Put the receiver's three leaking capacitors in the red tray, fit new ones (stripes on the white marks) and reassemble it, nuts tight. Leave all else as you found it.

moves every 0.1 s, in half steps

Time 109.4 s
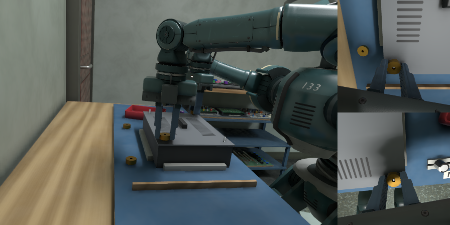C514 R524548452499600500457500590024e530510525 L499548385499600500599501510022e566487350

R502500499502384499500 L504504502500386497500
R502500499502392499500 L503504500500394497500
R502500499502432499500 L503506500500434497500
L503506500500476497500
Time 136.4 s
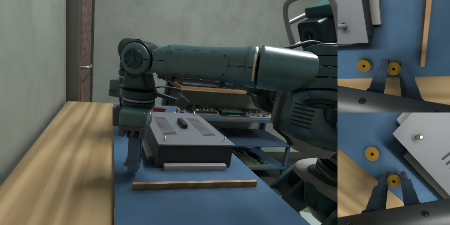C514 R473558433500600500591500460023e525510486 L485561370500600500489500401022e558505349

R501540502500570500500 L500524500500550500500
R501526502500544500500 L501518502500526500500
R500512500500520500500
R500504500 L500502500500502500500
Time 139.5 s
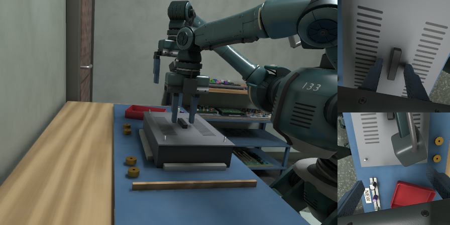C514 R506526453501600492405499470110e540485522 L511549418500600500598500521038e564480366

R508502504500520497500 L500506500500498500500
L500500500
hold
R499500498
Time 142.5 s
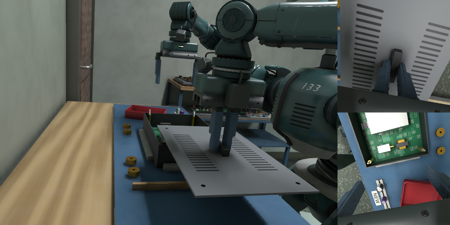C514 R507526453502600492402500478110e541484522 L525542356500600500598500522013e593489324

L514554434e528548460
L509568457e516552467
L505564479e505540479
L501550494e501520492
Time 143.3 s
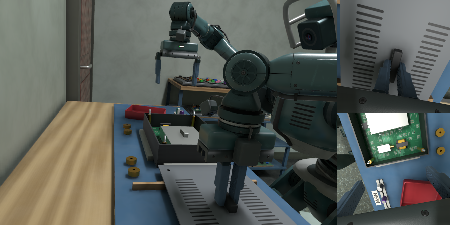C514 R507526453502600493402500478110e541484522 L527560345500600500598500522013e597501316

hold
hold
R502506489492500499500 L501500502500500500521
R504514475485500496500 L500496500
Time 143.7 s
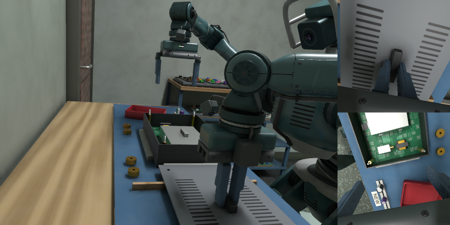C514 R507527452502600490402500478110e541485522 L527560345500600500598500522014e597501316

R506522464482500496500e492510503 L500478500
R508528453483500497500 L500458503
R508534443483500497500 L496436518
R509538437482500496500 L491426539
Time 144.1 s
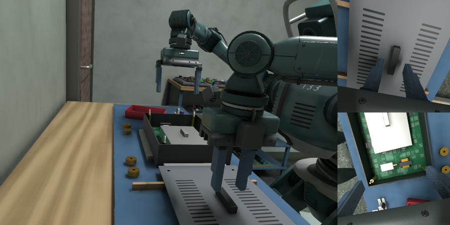C514 R509532442505597478402500478110e538488521 L527552347499600500598501522034e597498318

R509540437482500496500 L485444565499500498500
R510542439480500497500 L481466587
R507548448480500497500 L479488598
R507558461482500496500 L478496604e448470551
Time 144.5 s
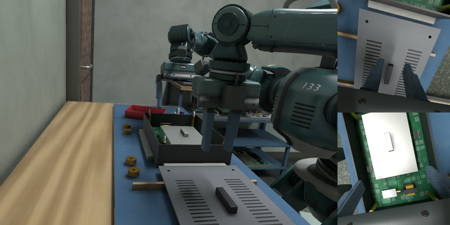C514 R510542429508593465402500478110e534493518 L523543364500600500598500522034e588491326

R505564477486500498500 L478500604e447472557
R503562490489500498500 L477500602e447478560
R500554497 L477500602
R500544500 L477502602
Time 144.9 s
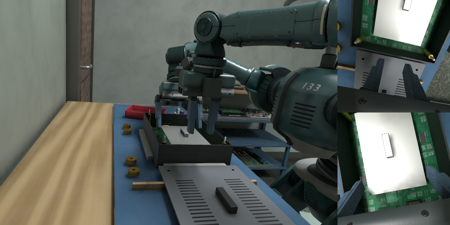C514 R511555426509590458402500478110e531500519 L518543387500600500598500522034e576485339

R500532500 L478504601
R501522502 L478510597
R501520502 L482528582
R500518500 L489544557
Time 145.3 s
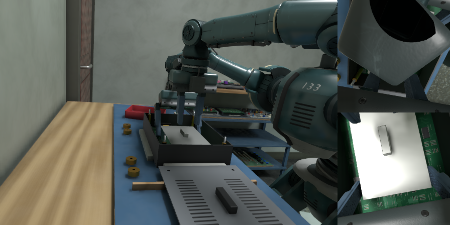C514 R511560426509590457402499478110e530502520 L513546408500600500598500522034e566485354

R501524502 L492546527
R501530502 L496536508
R501532502 L499520498
hold
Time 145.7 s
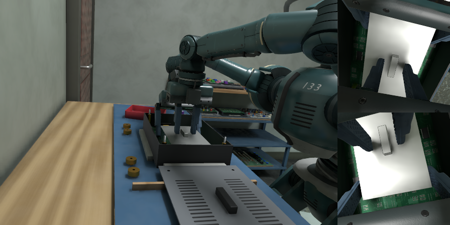C514 R511560426508589456402498478109e530503520 L513553412500600500598500522034e563488356

hold
hold
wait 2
L494502499
hold
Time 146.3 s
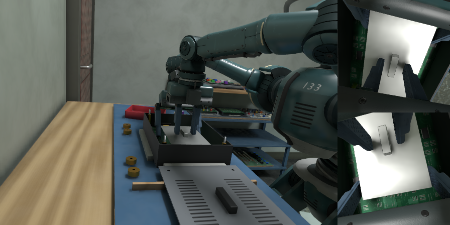C514 R511560426508589455402498478109e530503520 L513553411499600500598501522034e563488356

hold
hold
L497502500500500500466
hold
hold
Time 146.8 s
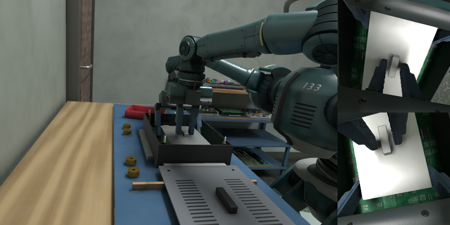C514 R511560426508589455402498478109e530503520 L513554412499600500598501522020e562488356

hold
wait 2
L497498500
L497494500
L497488500
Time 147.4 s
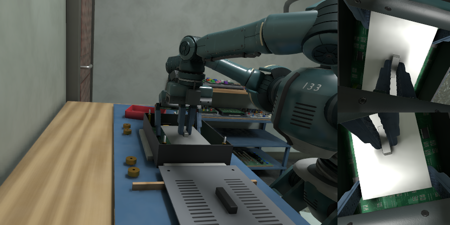C514 R511560426508589455402498478109e530503520 L513554411499600500598501522011e563488356

L497484500
L497480500
L497480500
L497486500
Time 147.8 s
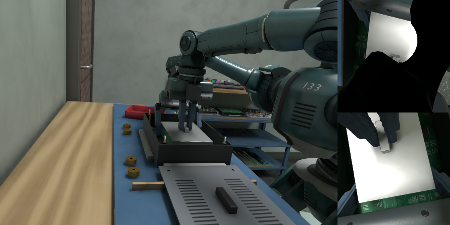C514 R511560426508589455402498478109e530503520 L513550412499600500598501522011e563487356

L497492500
L498480497
L498464497
L501456477
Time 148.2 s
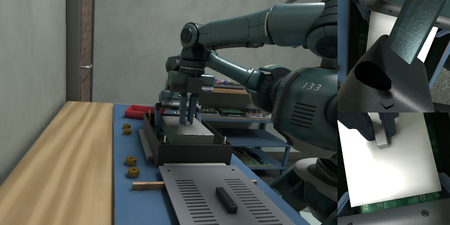C514 R511560426508589455402498478109e530503520 L513545411499600500598501522011e564485356

L508462443
R501524502 L516474412
R501512502 L519488398
R500494500 L520498397e550506433
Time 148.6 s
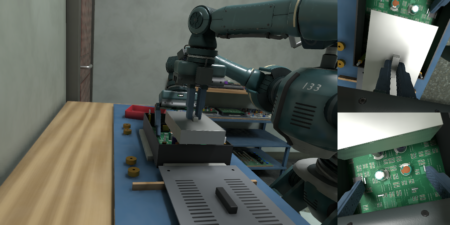C514 R511560426508589456402498478110e530503520 L516539395499600500598501522011e573484344

R500470500 L522502399e551508437
R500450500503500498500 L523500398
R501448502506500501500 L523500398
R498456504511500502500 L522500396
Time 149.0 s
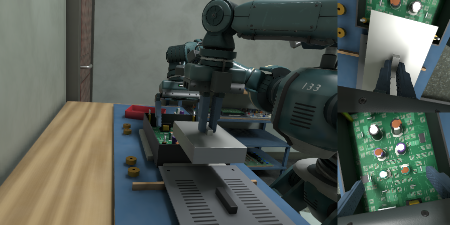C514 R511552426509591459402500478110e531499519 L521539372499600500598500522011e584487330

R498462504521500505500 L522500396
R498466501526500506500 L521512402
R500466500528500505500 L520528407
R499468496528500505500 L515544428
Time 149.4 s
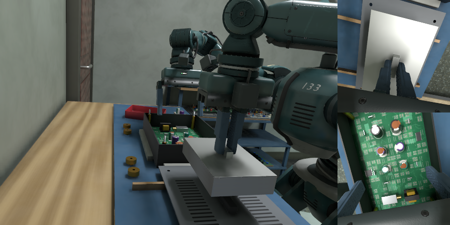C514 R511543427506597475402500478110e533491511 L526542350500600500598500522011e595494320

R500470490527500508500 L508554463e517522483
R502476489527500508500 L502550489
R502478489526500506500 L502536499
R503486490521500505500 L500520500
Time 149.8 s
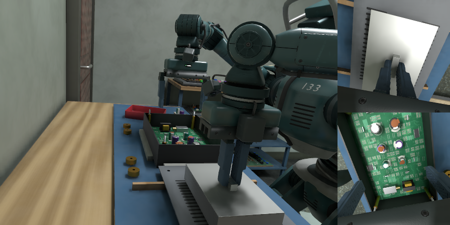C514 R511538424501600496402500478110e535484497 L527552345500600500598500522011e597498317

hold
hold
hold
hold
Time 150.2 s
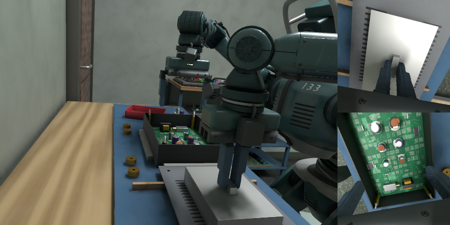C514 R512537424500600500402500478110e536483494 L527552345500600500598500522011e597499317

R499500498
R497500500500500500460 L500504500500500500523
R492500503500500500460
R485502506500500500460 L500500500500500500540
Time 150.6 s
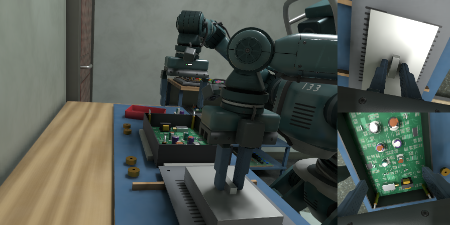C514 R510537424500600500402500478093e536484494 L527553345500600500598500522027e597499317

R479508508500500500460 L500480503503500500540
R477514506499500498460 L499460508506500501540
R484516502490500497460 L492456537510500503540
R493518497482500496460 L485464572515500504540
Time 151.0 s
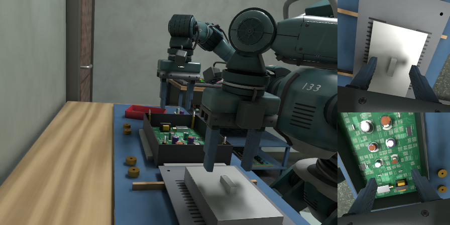C514 R506540425501600495402500478057e534486496 L526545351498600505598501522063e597497318

R498522497478500496465 L478478594520500503540
R497522495478500496500 L477490602521500502540e466484524
R498522494477500495500 L478498604522500504534
R501522494477500495500e492520537 L477498607521500505500
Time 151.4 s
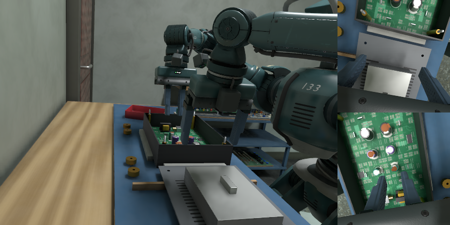C514 R506545424505597478402500478027e532491504 L521543373495598521598500522099e590494323

R501522494477500495500 L477500607521500505500
R501520494477500495500 L479500605521500505500
R501520494477500495500 L480504603521500505500
R501520494478500496500 L479514598521500505500
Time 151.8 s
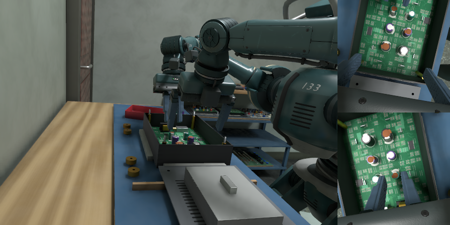C514 R506549422508592462402500478027e530496512 L516544396492593535598500522110e580493329

R502522496479500495500 L484542575518500504500
R500520497479500495500 L490568544514500502500
R499522496483500497500 L496572518
R500524497490500497500 L499560506503500500500
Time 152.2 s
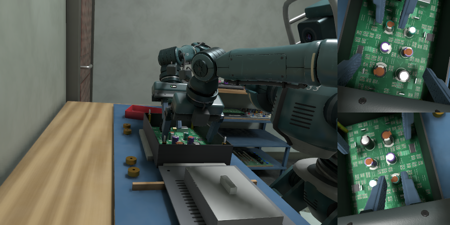C514 R506554422511586450402499478027e529503518 L514557405491590542598500522110e574499331

R502526499 L500544500
R502526499 L500532497
R500520500 L502526499
R500514500 L502528499
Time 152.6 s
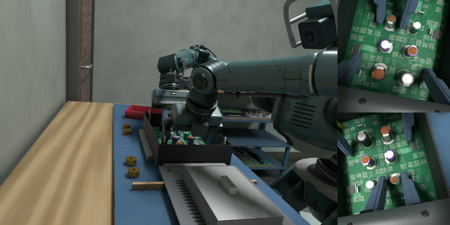C514 R506558422511585449402500478027e528506518 L514561405490590543598501522110e574502330

R498510501 L502530499
hold
hold
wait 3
R494502499
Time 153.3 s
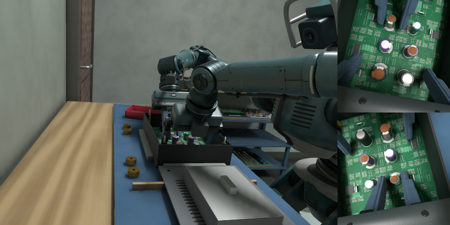C514 R506559422511585449402500478027e528506519 L514561405489589543598501522110e574502330

hold
hold
hold
R497502500500500500474
hold
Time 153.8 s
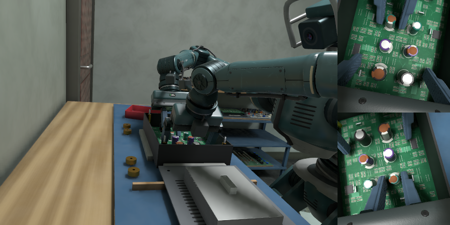C514 R506559422511585449402500478023e528506518 L514561405489589543598501522110e574502330

hold
R499502498
hold
hold
R499498498
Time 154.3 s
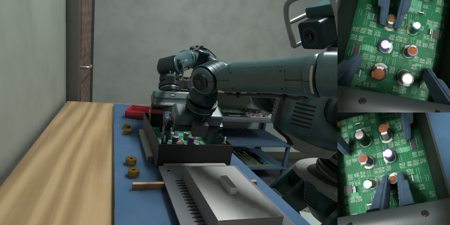C514 R506559422511585449402499478014e528506518 L514561405489589543598501522110e574502330

R499494498
R499488498
R499484498
R497486500
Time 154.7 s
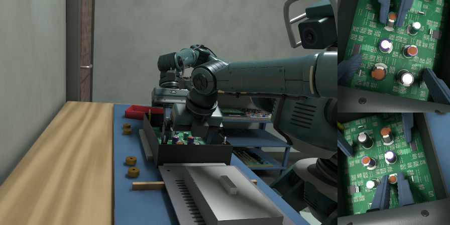C514 R506557421511585449402499478014e529505518 L514561405489589543598501522110e574502330

R496490501
R497484500
R497472500
R493456510
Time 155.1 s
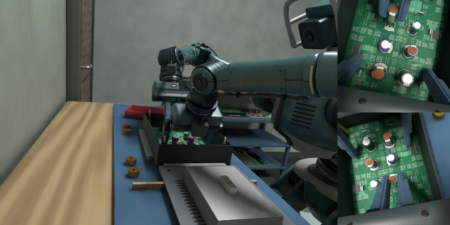C514 R506551422511585449402500478014e529504518 L514561405489589543598501522110e574502330

R482440527
R471444552
R459464578
R454486594
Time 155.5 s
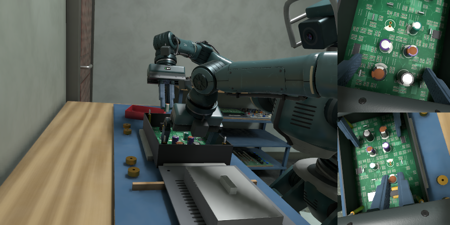C514 R500541435511585449402499478014e532502525 L514561405489589543598501522110e574502330

R452498598
R451504601
R452504598
R453502597
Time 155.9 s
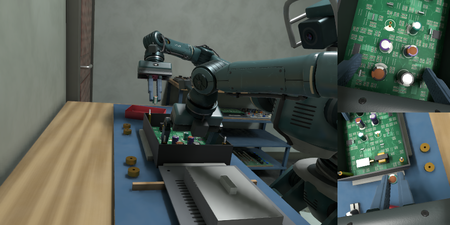C514 R490541457511585448402499478014e536506535 L514561405489589543598501522110e574502330

R452502598e517504527
R450504599e512506521 Le495500506
R452504598
R454518594
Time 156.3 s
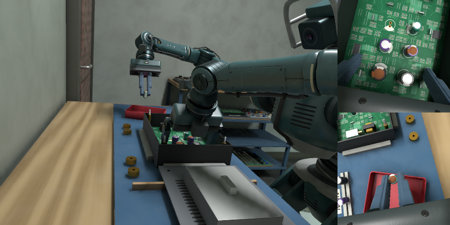C514 R480541478511585448402499478014e539508540 L514561405489589543598501522110e574501330

R458538586
R469562566
R481576535
R489574513
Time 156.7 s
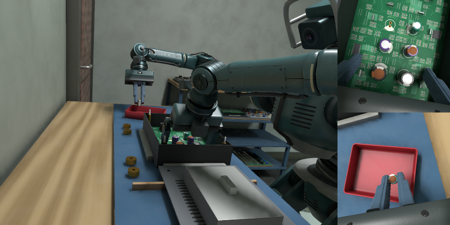C514 R475554490511585449402499478014e539514542 L514561405489589543598501522110e574501330

R495556503
R497530500
R499512498
R499504498
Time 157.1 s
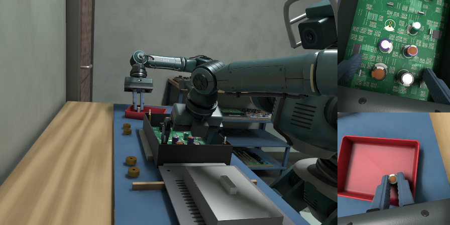C514 R474560491511585449402499478014e539517543 L514561405489589543598501522110e574501330

hold
hold
R497504500502500499512
hold
hold
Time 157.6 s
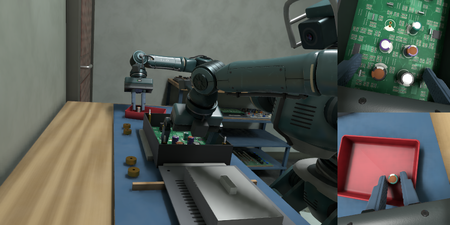C514 R474560491511585449402500478026e539517543 L514561405489589543598501522110e574501330

hold
R499490498
R499468498
R500444490
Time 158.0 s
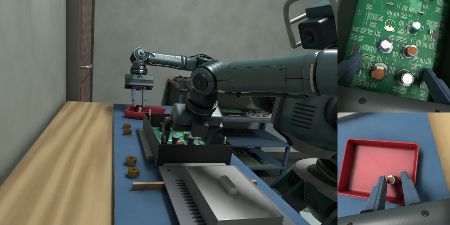C514 R475555490511585449402500478026e539516543 L514561405489589543598501522110e574501330

R509424474
R523430452500500500503e507464495
R538454429
R548480412
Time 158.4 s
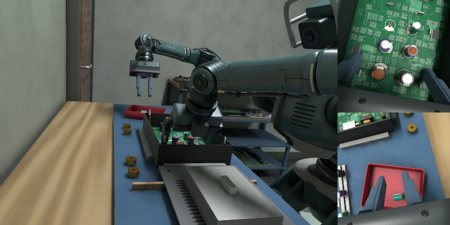C514 R482542478511586449402499478029e540509542 L514561405489589543598501522110e574501330

R552496407499500498500
R554500403
R552502404
R551502405
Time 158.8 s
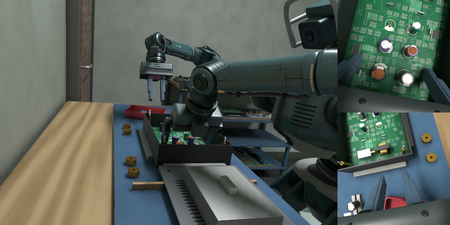C514 R494542458511585449402500478029e539507540 L514561405489589543598501522110e574501330

R552502404e488478469
R552502404
R551502405
R552502407
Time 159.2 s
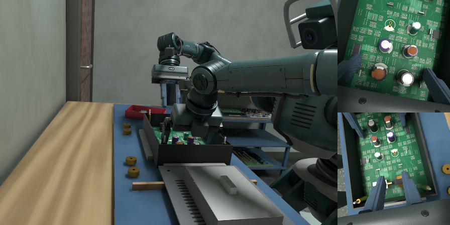C514 R506542437511586449402500478029e535502531 L514561405489589543598501522110e574501330

R552502404
R550510408
R550526411
R538548429
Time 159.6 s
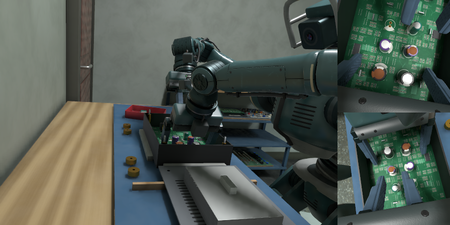C514 R517546417511586450402500478029e531498518 L514561405489589543598501522110e574501330

R523570459
R508570484
R499554496
R497532500
